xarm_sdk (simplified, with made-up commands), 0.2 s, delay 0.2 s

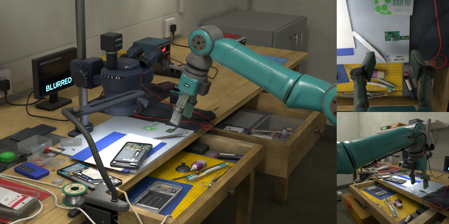R 1075 -53 58, 28 1 -96, 0 -100 -1, 60. Camera 401 1255 597, 45 -83 -34, -87 -49 2
arm.set_servo_cartesian([1075.0, -52.5, 58.3, -179.6, -16.1, 0.0])
arm.set_gripper_position(531)

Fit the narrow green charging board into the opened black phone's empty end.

arm.set_servo_cartesian([1086.4, -70.3, 46.9, -179.9, -20.0, 0.1])
